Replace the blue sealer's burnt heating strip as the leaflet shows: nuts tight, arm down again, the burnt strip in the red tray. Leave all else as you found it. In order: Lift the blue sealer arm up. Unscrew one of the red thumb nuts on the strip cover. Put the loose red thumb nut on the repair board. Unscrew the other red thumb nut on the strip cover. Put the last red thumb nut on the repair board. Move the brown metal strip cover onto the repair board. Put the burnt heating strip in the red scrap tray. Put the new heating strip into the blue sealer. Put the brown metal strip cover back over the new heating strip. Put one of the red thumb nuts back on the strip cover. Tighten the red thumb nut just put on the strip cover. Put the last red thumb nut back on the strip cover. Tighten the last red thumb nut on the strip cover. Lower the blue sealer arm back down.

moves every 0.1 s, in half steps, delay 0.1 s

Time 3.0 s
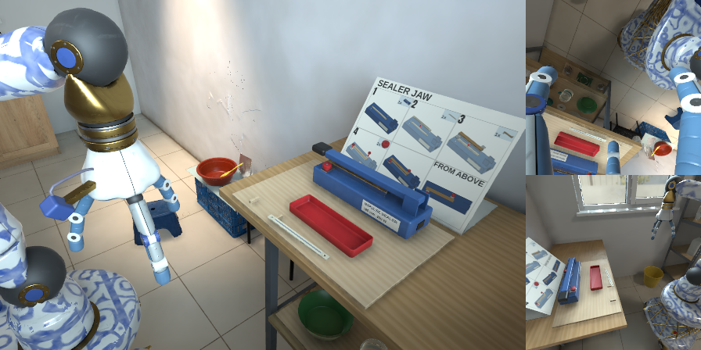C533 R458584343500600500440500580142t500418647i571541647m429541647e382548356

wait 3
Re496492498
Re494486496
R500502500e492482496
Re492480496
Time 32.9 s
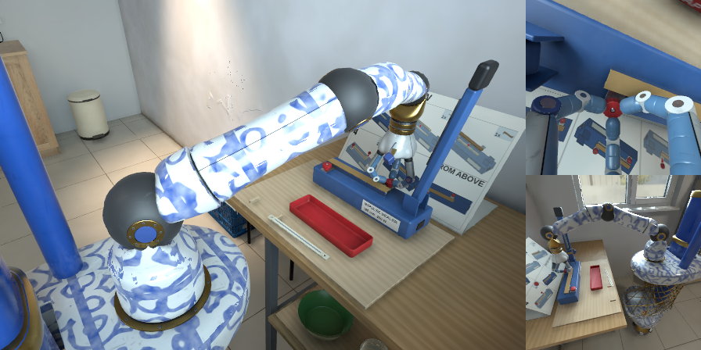C533 R583629443500600500442500582019t500482632i515509632m484509632e533551381

R500498502500456500500
hold
hold
Rt500506496i491494494m508495494
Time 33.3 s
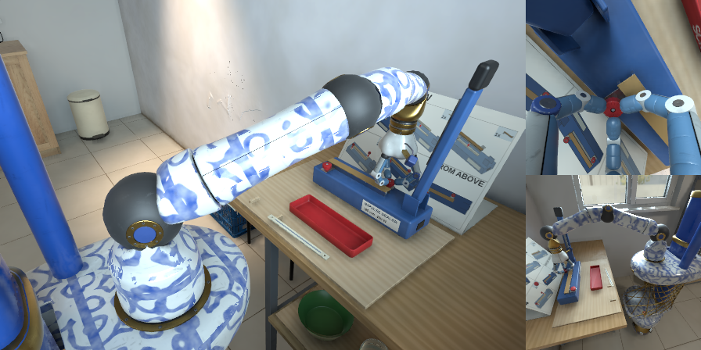C533 R583629443500600500414500551019t500482632i516508632m485509632e533552380

Rt500502499i497498498m503498498
Rt500499500i501500500m499500500
Ri501501500m499501500
R500500500500500500500t500498500i502501500m498501500
Rt500497500i502502500m497502500
Rt500497500i502502500
Rm498501500
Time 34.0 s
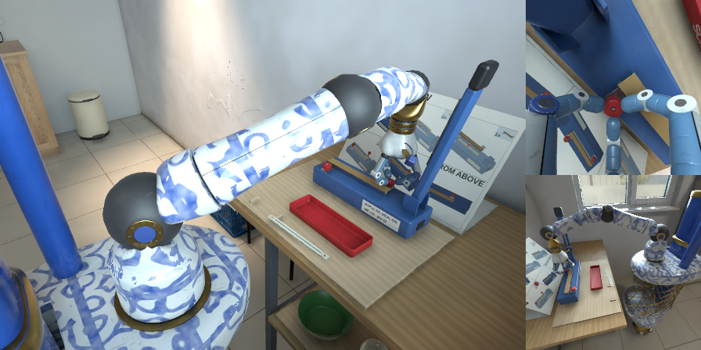C533 R583629443500600500414500551023t500480632i517509632m483510632e533552380

R500500500500508500500i501501500
R500500500500550500500m499501501
R500498500500592500500
R500498500500612500500m499500501
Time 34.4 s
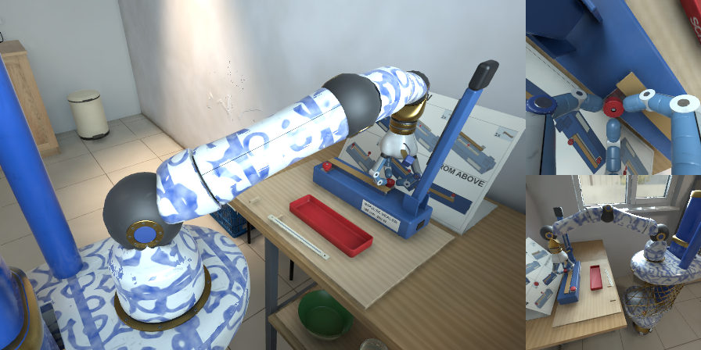C533 R583629443500600500424500564027t500478632i519511632m482511632e533552380

R500498498500616500500e494490506
R500498498500618500500m499500500
R500500500498618500500
R498498502500618500500
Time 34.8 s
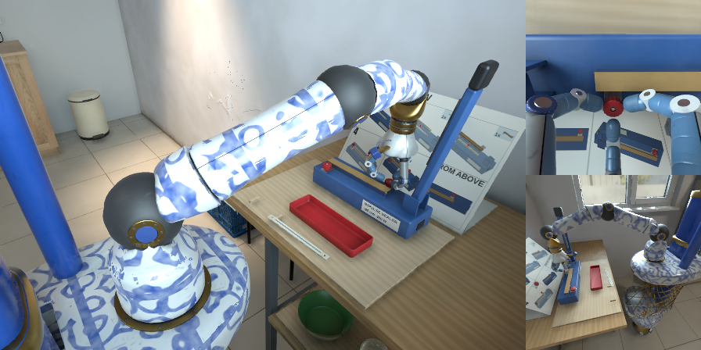C533 R583628443500600500499500600028t500478632i519511632m481511633e531549382

R500498500500616500500
R500498498500616502500e493494508
R500500500500618500500
R500500498498616500500
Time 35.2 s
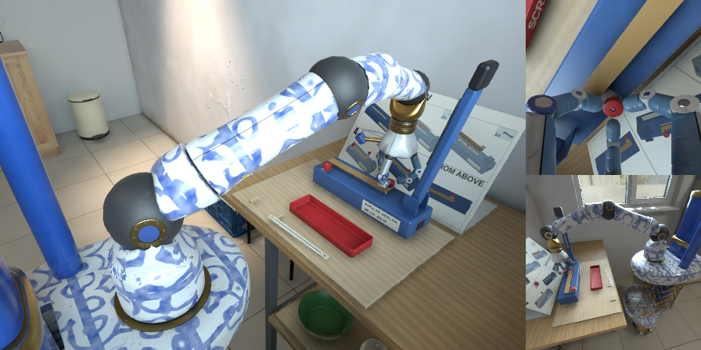C533 R583628443500600500577500564028t500478632i519511632m480511633e529547385

R500498498500616500500
R500500500500616500500
R500500500500618500500e491494511
R500500500498618500500
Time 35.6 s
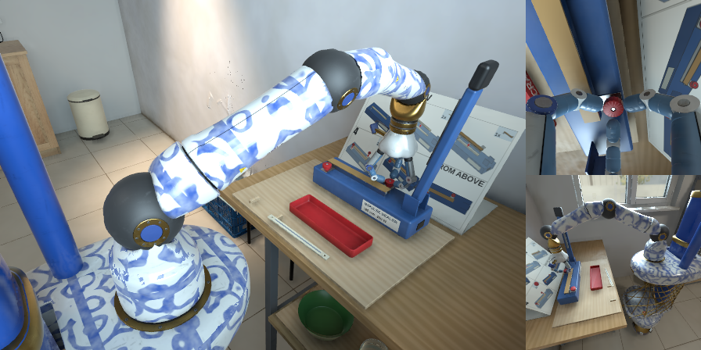C533 R583628443500600500598500481028t500478632i519511632m480511633e526545388

R500502498498618500500
R500502500500618498500
R500500500500618498500
R500500500500616500500e491498513
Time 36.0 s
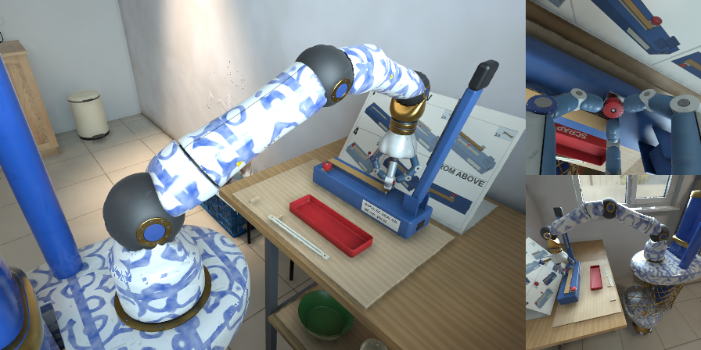C533 R583629443500600500547500412028t500478632i519511632m480511633e524544391

R500500500500608500500
R500500498498568500500
hold
R500500500500504500500
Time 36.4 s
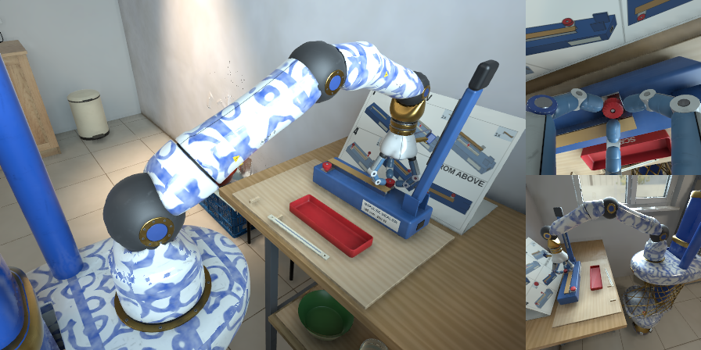C533 R583629443500600500476500403028t500478632i519511632m480511633e522543394

R500500500
hold
R500500500500498500500t500503500i498499500m502499500
Rt500505500i496498500m504498500
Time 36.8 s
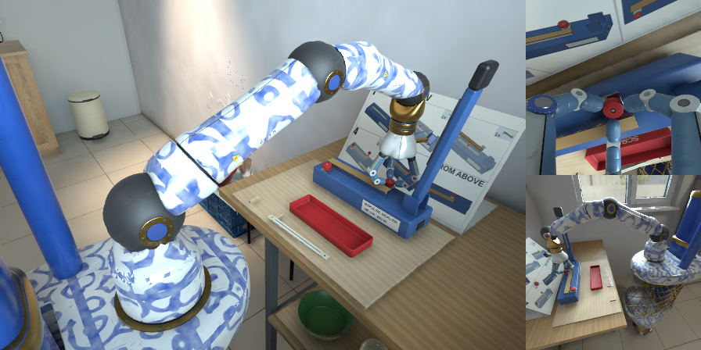C533 R583629443500600500474500403028t500478632i519511632m480511633e522543394

Rm504498500
Rt500504500i496498500m504498500
Rt500500499i498499499m502499498
Rt500504497i493496495m507496495
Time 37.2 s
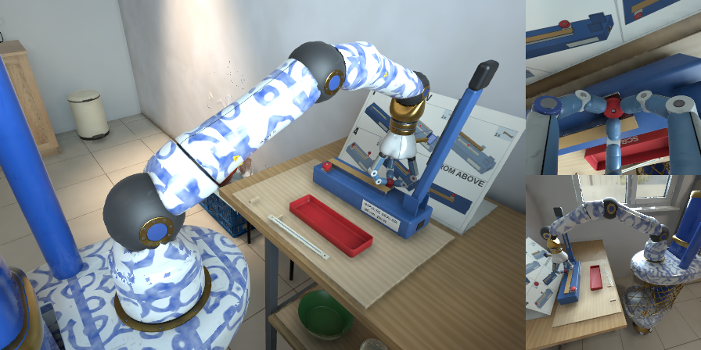C533 R583629443500600500475500403019t500482632i515509632m485509632e522543394

Rt500508494i489493491m511493491
Rt500507496i491494493m509494494
Rt500506497i492495495m508495495
Rt500506496i491495494
R500500500500492500500i491494494m509495494
R500500500500450500500t500507496i490494493m510494494
R500498500500406500500
R500498500500386500500t500508495i489493492m511494493
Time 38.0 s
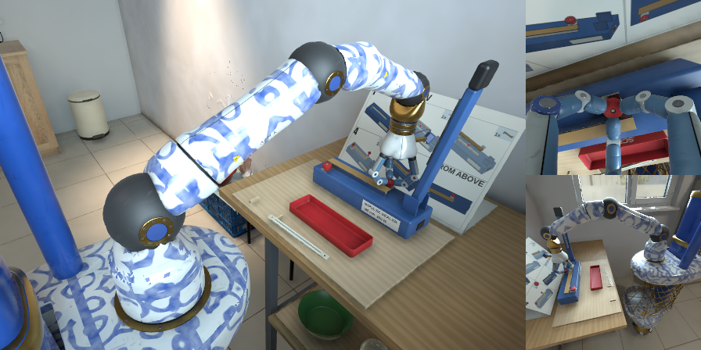C533 R583629443500600500490500400019t500482632i515509631m485509631e522543394

R500500500502384500500
R500500500502384500500e517504479
R500500500500384500500
R500500500500384500500
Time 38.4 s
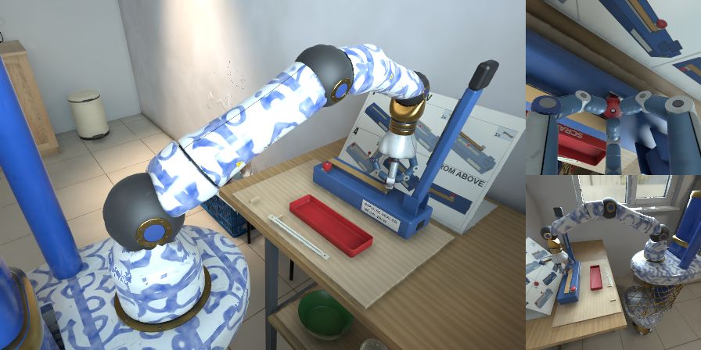C533 R583629443500600500570500428018t500482632i515509631m485509632e525544390

R500500500500382502500
R500500500500382502500
R500498500502382500500
R498498500502382500500e515508481
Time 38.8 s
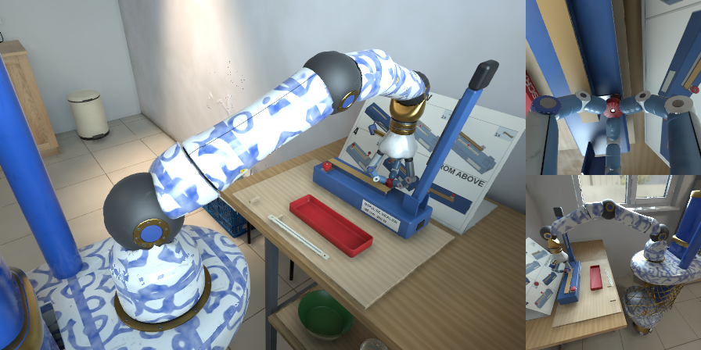C533 R583629443500600499600500508018t500482632i515508631m485509632e527546388

R500498500500382500500
R500498500500384502500
R500498500500384502500
R500498500502382500500
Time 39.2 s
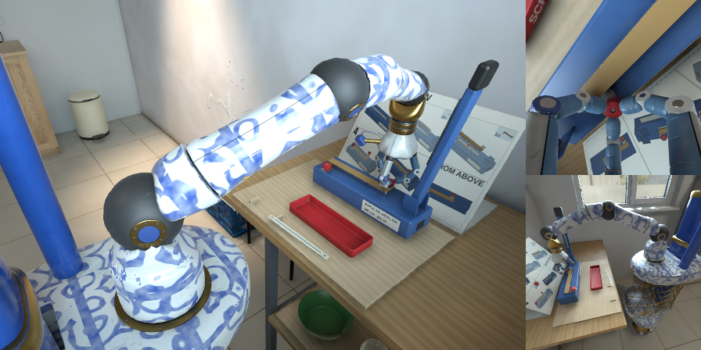C533 R583629443500600500556500583018t500482632i515508632m485509632e530548384

R500498500502384500500
R500498500500384500500e511516487
R500498500500382500500
R500498500500382500500
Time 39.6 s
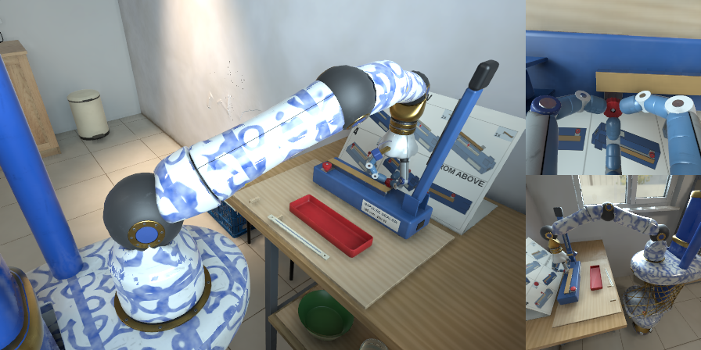C533 R583629443500600500473500596018t500482632i515508632m485509632e532550381

R500498500500390500500m510493493
R500498500500432500500
R500498500500476500500
hold
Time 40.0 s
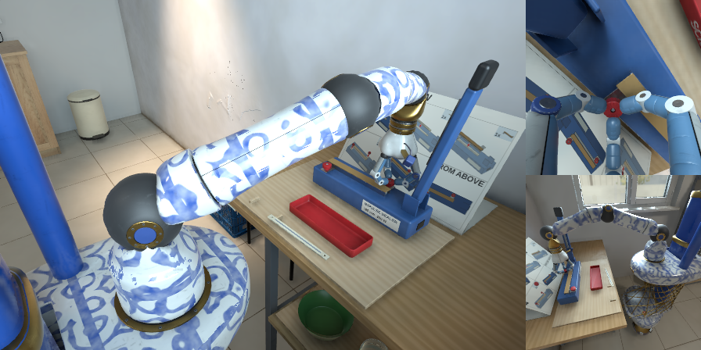C533 R583629443500600499415500553018t500482632i515509632m485509632e533552380

hold
Rt500506496i492494494m507495495
Rt500502498i497498498m503498498
Rt500499500i501500500m499500500
Rt500498500i501501500m499501500
Rt500497500i502501500m498501500
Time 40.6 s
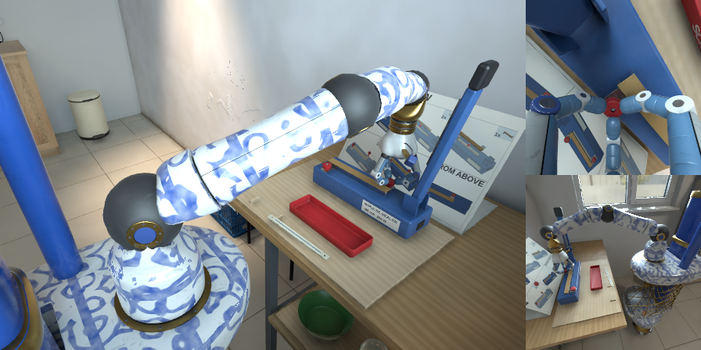C533 R583628443500600500414500552019t500482631i515509632m485509632e533552380

Rt500497500i503502500m497502500
hold
R500500500t500498501m498501501
R500500500500508500500i501501501m498501501
